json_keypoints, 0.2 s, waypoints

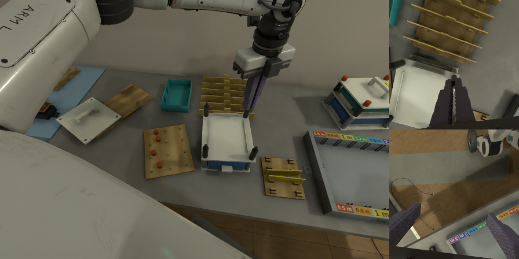R 330 -425 219, 0 0 -100, 30 95 0, 128. L 552 82 128, 1 0 -100, 77 -63 1, 6. Base. Head 29 52. Camera 136 36 496, 54 30 -78, 48 -88 0
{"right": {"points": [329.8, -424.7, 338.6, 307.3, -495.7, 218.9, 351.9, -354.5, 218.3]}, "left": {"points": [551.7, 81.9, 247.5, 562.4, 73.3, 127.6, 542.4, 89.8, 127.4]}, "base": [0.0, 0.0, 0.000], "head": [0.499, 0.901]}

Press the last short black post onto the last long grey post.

{"right": {"points": [329.6, -424.7, 338.4, 307.1, -495.7, 218.7, 351.7, -354.6, 218.1]}, "left": {"points": [551.9, 81.7, 248.4, 559.7, 75.2, 128.4, 544.3, 87.8, 128.4]}, "base": [-0.1, 0.0, 0.000]}
